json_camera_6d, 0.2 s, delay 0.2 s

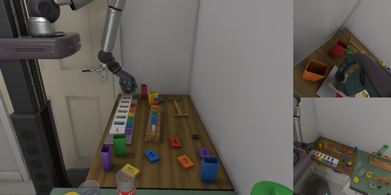R -111 -40 1090, -1 91 42, 99 -4 11, 25, tips 15 27 124, 24 66 125, 7 68 125, -10 43 56, -22 42 51. Camera 493, 1 -91 -42
{"arm": {"position": [-0.111, -0.040, 1.090], "rotation": [-0.114, -0.417, 0.902, 0.993, -0.035, 0.110], "gripper": 0.025, "thumb": [0.015, 0.027, 0.124], "index": [0.024, 0.066, 0.125], "middle": [0.007, 0.068, 0.125], "ring": [-0.010, 0.043, 0.056], "little": [-0.022, 0.042, 0.051]}}

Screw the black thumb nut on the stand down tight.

{"arm": {"position": [-0.111, -0.040, 1.089], "rotation": [-0.821, -0.250, 0.513, 0.571, -0.341, 0.747], "gripper": 0.027, "thumb": [0.015, 0.026, 0.124], "index": [0.024, 0.068, 0.125], "middle": [0.007, 0.069, 0.125], "ring": [-0.010, 0.042, 0.057], "little": [-0.022, 0.042, 0.051]}}
